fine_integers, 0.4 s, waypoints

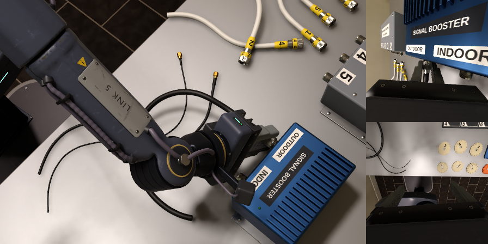R 375 -177 303, 0 0 -100, 0 -100 0, 110. L 653 227 42, 33 71 -63, -6 -65 -76, 19. Camera 753 -34 780, -29 26 -92, 81 58 -9
37490,-17701,30267,31415,7,-21,11000,65312,22657,4237,-22574,2497,-3550,1930

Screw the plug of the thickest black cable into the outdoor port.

37514,-17725,30249,31414,9,-8,11000,65232,22500,4162,-22299,2542,-3482,4218
